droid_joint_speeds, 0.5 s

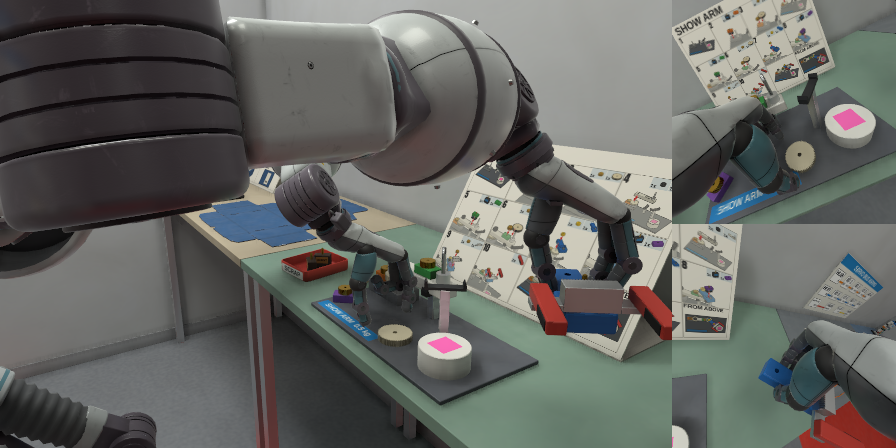R joints -21 115 59 110 67 -71 72, 774 -405 196, 0 0 -100, 91 -41 0, 29, tips 21 33 153, 29 83 154, 6 83 154. L joints 142 16 -115 122 55 -79 133, 636 -114 49, 6 -16 -98, -96 -27 -2, 46, tips 21 -13 153, 22 -103 155, 8 -54 93. Torso joints 285. Base. Camera 332 -915 458, 25 93 -28, 96 -26 -2

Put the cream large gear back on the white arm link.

[0.00, 0.00, 0.00, 0.00, 0.00, -0.01, 0.00, 0.88, 0.000, 0.000, 0.000, 0.000, 0.000, 0.000, 0.000, 0.000, 0.000, -0.08, -0.10, -0.05, -0.10, -0.09, 0.02, 0.06, 0.69, 0.000, -0.015, 0.000, 0.000, 0.008, 0.000, 0.000, 0.000, 0.000, -0.001, 0.000, 0.000, 0.000]
